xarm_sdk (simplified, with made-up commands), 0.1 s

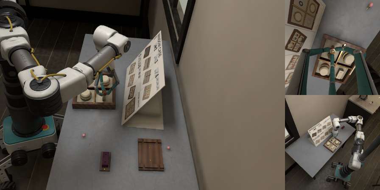R 383 -342 893, 0 0 -100, -88 47 0, 19, tips 0 -15 199, 14 8 199, -14 7 199. Base. Camera 124 -1174 1707, 36 64 -68, 92 -38 12
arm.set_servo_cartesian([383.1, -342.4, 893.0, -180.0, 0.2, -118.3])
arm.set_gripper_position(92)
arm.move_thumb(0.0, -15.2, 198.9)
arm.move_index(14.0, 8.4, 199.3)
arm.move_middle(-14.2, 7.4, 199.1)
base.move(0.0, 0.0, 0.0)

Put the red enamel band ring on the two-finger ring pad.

arm.set_servo_cartesian([382.6, -343.1, 891.7, -180.4, -0.1, -118.5])
arm.set_gripper_position(19)
arm.move_thumb(0.0, -9.4, 196.7)
arm.move_index(5.3, 3.5, 196.3)
arm.move_middle(-6.1, 2.8, 196.7)
base.move(0.0, 0.1, 0.0)
